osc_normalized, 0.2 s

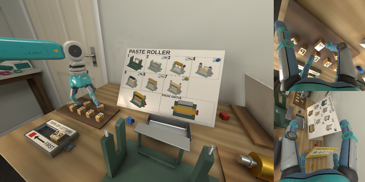R 419 -253 310, 47 75 -47, 83 -55 -5, 126, tips 0 -73 123, 72 0 123, 0 72 123, -72 0 123. L 462 398 53, -1 0 -100, 97 -25 -1, 44, tips 0 29 123, 94 0 111, 0 -29 123, -95 0 110. Camera 163 32 295, 84 31 -44, 35 -94 0

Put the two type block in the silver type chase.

[0.000, 0.000, 0.000, 0.000, 0.000, 0.000, -1.00, 0.000, 0.000, 0.000, 0.000, 0.000, 0.000, 0.000, 0.000, 0.000, 0.000, 0.000, 0.000, 0.028, 0.012, -0.021, 0.001, -0.001, -0.010, 0.30, 0.000, 0.000, 0.000, 0.000, 0.000, 0.000, 0.000, 0.000, 0.000, 0.000, 0.000, 0.000]
